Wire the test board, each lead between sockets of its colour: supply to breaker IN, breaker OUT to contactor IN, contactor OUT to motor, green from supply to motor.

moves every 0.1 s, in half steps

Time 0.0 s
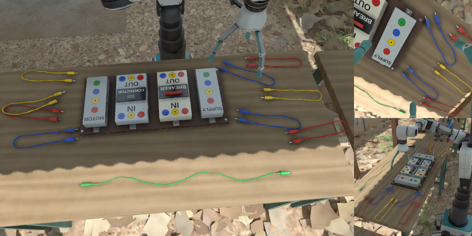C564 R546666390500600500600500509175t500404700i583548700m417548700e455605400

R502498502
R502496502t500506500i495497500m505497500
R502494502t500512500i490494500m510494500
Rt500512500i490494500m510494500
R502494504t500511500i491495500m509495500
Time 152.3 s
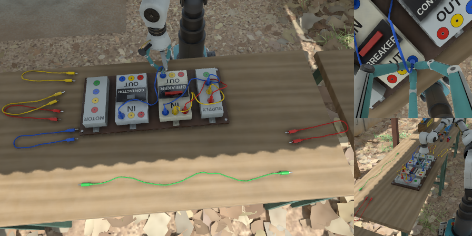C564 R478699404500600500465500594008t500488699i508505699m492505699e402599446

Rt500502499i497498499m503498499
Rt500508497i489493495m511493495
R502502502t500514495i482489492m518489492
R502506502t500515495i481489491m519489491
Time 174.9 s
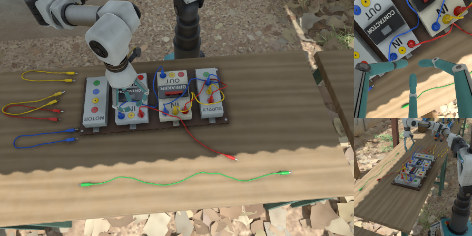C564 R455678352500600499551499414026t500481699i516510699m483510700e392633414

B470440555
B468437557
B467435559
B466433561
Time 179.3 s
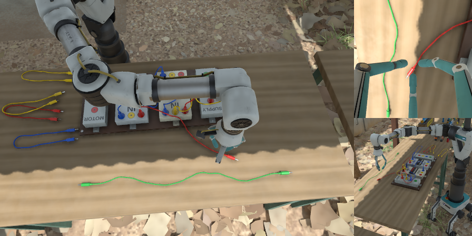C564 R530700318499600500534500594026t500481699i516510699m483510700e441635346

R540572501
R522548502
R510526501
hold
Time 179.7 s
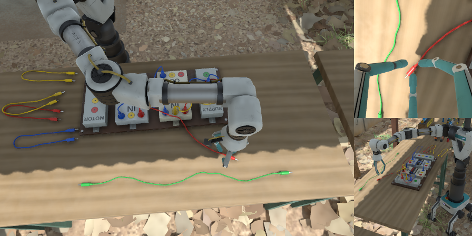C564 R534709318500600500527500596026t500481699i516510699m483510700e446639349

hold
R498498502500500500500
hold
hold
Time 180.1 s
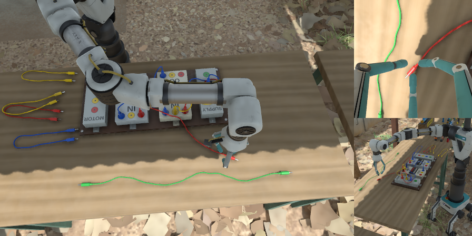C564 R535709318500600500527500596026t500481699i516510699m483510700e447639349

R498496504
hold
hold
hold
R496496502
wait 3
R498496504
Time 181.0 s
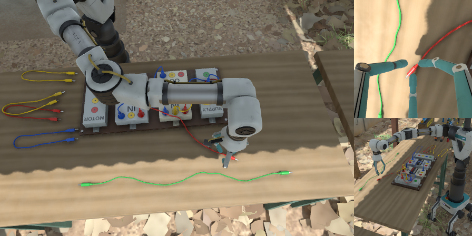C564 R534709318500600500527500596026t500481699i516510699m483510700e447639349

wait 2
R511510511500504500500
R523524518500508500500
R532540524500512500500
R534548524500512500500
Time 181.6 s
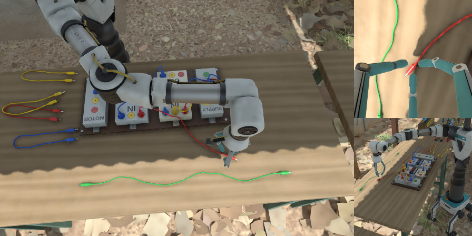C564 R537712319500600500530500595026t500481699i516510699m483510700e450641351

R523548518
R513542513
R505536508
R500530506
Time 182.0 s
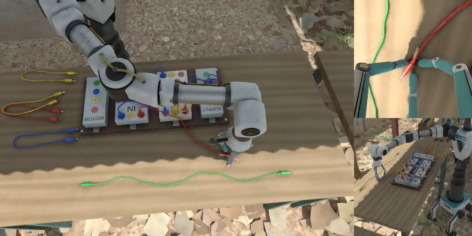C564 R540719321500600500534500594026t500481699i516510699m483510700e453644354

R498520504
hold
hold
Rt500504500i497498500m504498500
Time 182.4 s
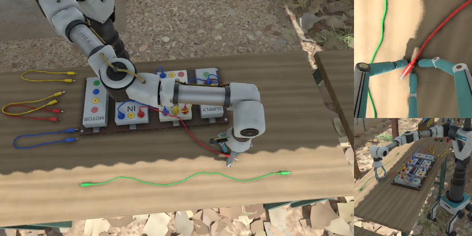C564 R541720321500600500534500594025t500481699i516510699m484510699e454645355

hold
hold
Rt500504500i497498500m503498500
Ri497498501m503498501
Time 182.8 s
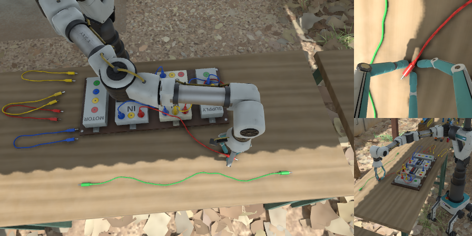C564 R540720321500600500534500594019t500483699i514508699m487508699e454645355

hold
Rt500504500i497498500m503498500
Rt500499500i496498500m504498500
Ri496498500m501500500
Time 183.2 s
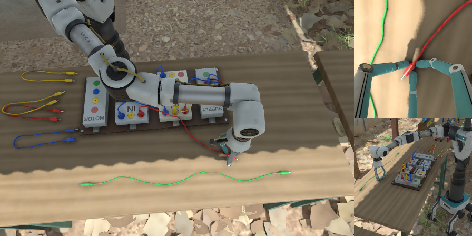C564 R541720321500600500534500594015t500485699i512506699m489506699e454645355

Rt500503499i497499499m503498499
Rt500510497i492496497m509495497
Rt500516495i486492494m516491494
Rt500516495i485490494m516489493
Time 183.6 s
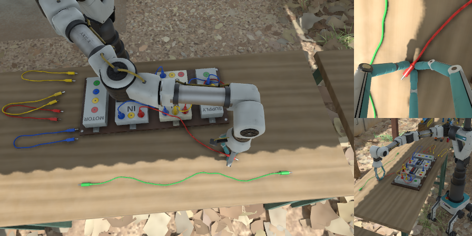C564 R541720321500600500534500594009t500486698i508506698m493506698e454645355

Rt500514496i487490494m512489494
Ri488489494m508488495
hold
hold
R496476506i489489494m507488495e500484498
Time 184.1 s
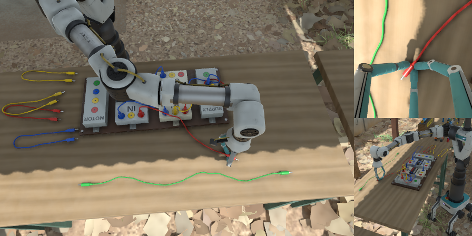C564 R541720321500600499534501594007t500486698i507505698m495505697e454645355

R495442510498498500500e489468489
R488402525492486499500m507487495
R475372546484472499500t500511496i497493498m501492498
R465366567474454500500
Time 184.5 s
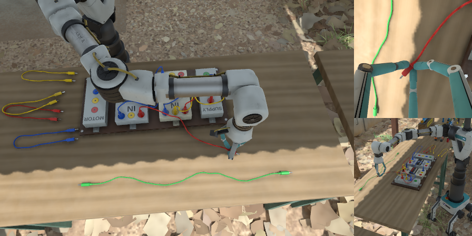C564 R539707324501600495526505596007t500485699i507504697m494504697e449639351

R458374581468440504500t500513496m501492498
R451390596461430509500t500514495e450452470
R446408606457424513500t500516494i495491497m503490497e456452477
R442428615455422517500t500517494i494490496m505488496e467460484
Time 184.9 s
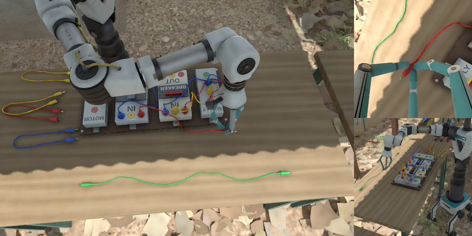C564 R533692335502597478495523597007t500486698i507504698m494504697e440632345

R439448621453420521500i492488495m506487495e483464493
R439466623452422528500t500515495m506487496e500450506
R439478623450422534500i493488496e513424519
R439486623449424538500t500516495m505487496e531396538
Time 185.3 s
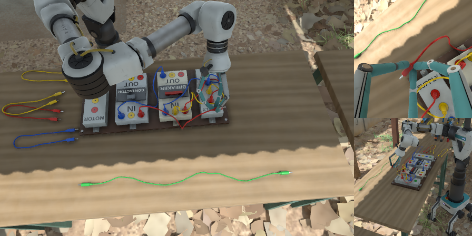C564 R524685354505588452448543574007t500485699i507504697m494504697e439624345

R437494621449426544500e544378559
R437498621447430548500e560366584
R435500619448434552500e574368609
R433500619446440556500i495488496m504488496e586374636
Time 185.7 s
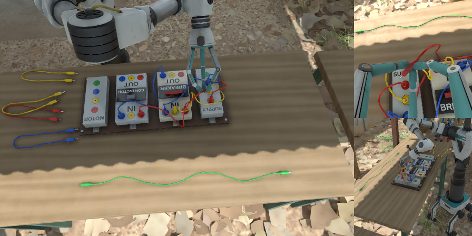C564 R515683371507573432416542536007t500485699i507503698m494503697e448605356

R433500619446444560500e592388658
R433500623448448562500e594400688
R431504625448454562500e590412712
R429514628450460562500e587442732
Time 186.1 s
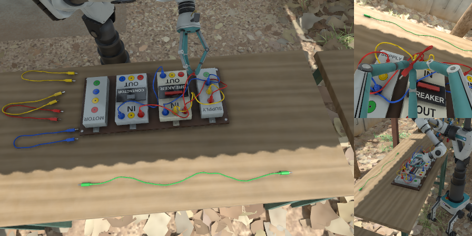C564 R506683389508554416401517501007t500485699i507503698m494503697e463588383

R431530623454466560500e581478729
R445558598462474551500t500515495i497491497m502491498e576528689
R461580569471480540500t500513496i499493498m500493499
R479586538482488525500
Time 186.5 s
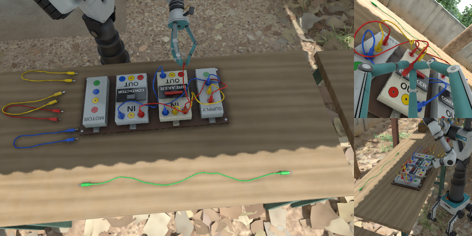C564 R498690403508538408402489486007t500485699i507503698m494504698e476588414

R489574517e544578531
R495548508t500515495i498492498e528558502
R496526504e516536493
hold
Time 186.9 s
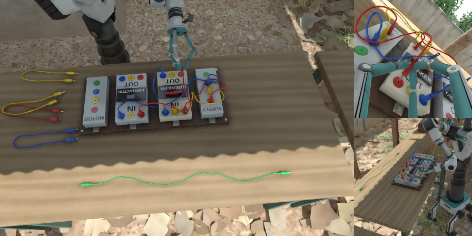C564 R497698404509536407402484485007t500485699i507504698m494504698e481597418

hold
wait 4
R500500502
hold
hold
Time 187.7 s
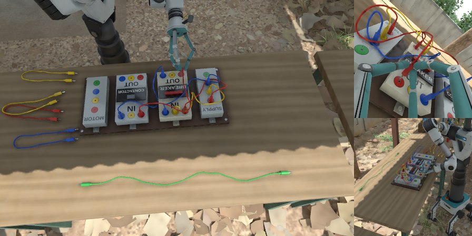C564 R497699404509536407402485485007t500485699i507504698m494504698e481598418

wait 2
R494500500
R492502499
R490506499
R494508498
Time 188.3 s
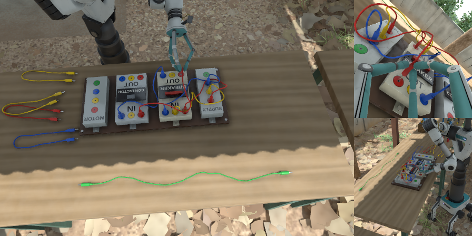C564 R497699404509536407402485485007t500485699i507504698m494504698e482598418

R496510500
R498510502
R498510502
R498510504
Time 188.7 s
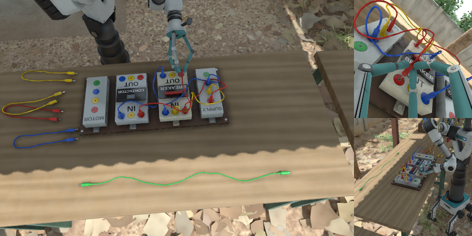C564 R496701403509536407402485485007t500485699i507504698m494504698e482600418

R499506510
R497502516
R497498520
R496500522i497492497m501492498
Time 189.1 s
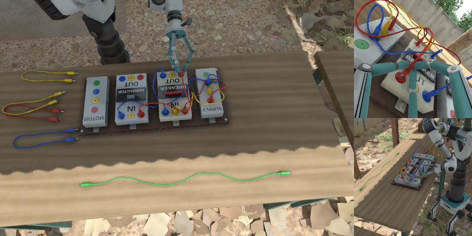C564 R496702405509536407402485485008t500485699i508504698m494504698e483601419

R497502520t500517494i495490497m503490497
R497504516t500519493i493489496m505489497
R499506510i492488495m506489496
R498508506t500517494
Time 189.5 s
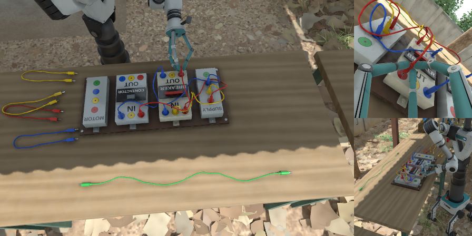C564 R496702407509536407402485485007t500486698i508504698m494503698e483602421

R498510504i492487495m505489496
R498510502
hold
hold
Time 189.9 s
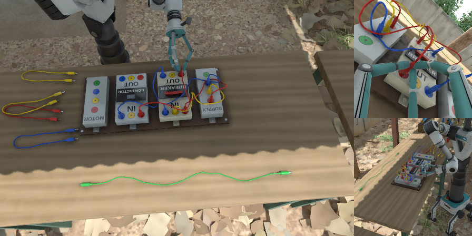C564 R496703407509536407402485485007t500486698i508504698m494503698e484603421

hold
R498500502500500500500t500509497i496494498m502494498
R498494500502500500500t500499500i499500500m499500500
R500488498520504501500i501500500
R502480496542506503500t500499500i501500500m498501500
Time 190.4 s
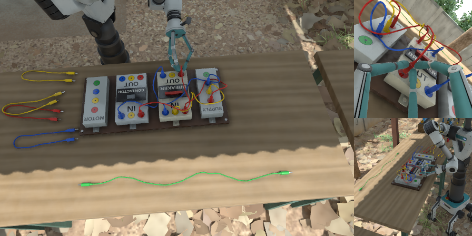C564 R496703407509537408402485485010t500484699i509505698m493504698e483602420

R503470490568510503500t500499500i502501500m498501500
R505464486590510503500t500498500i503501500m498501500e388420280
R505462482602512503500e352428258
R507464479610512500500m498501500e323462250
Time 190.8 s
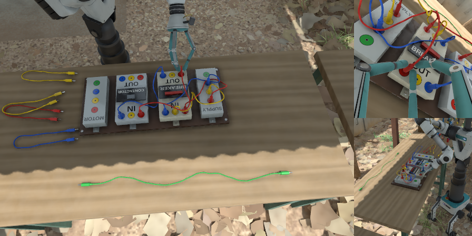C564 R496702406503571429402490485014t500482699i511506698m491505698e469590391

R506470477610514500500i503502500m495503500e312506261
R506476477606514500500t500501500i503502501m494503501
R507482479592512499500i503502501m495503501
R505488484574508499500t500499501i501501501m499501501
